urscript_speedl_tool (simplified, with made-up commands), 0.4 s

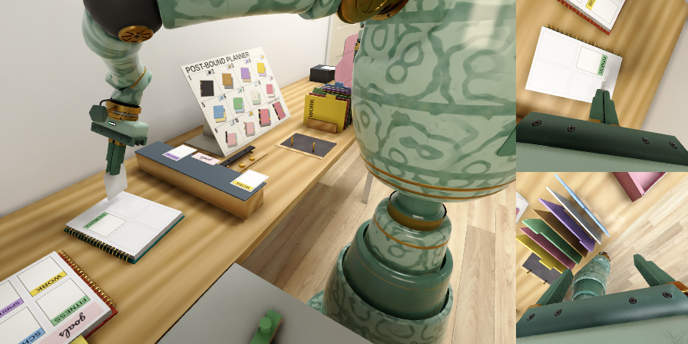R 395 234 1070, 0 100 0, 91 0 42, 110. L -333 338 557, -30 91 -28, -91 -18 38, 0. Base. Camera 1232, -1 53 85, 100 1 0

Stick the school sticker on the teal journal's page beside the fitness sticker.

right: speedl(in_tool([0.000, 0.000, 0.000, 0.00, 0.00, 0.00]), a=5)
right: rq_move(0)
left: speedl(in_tool([-0.019, -0.067, 0.055, 0.00, 0.00, 0.04]), a=5)
left: rq_move(254)
set_base([0.000, 0.000, 0.000])
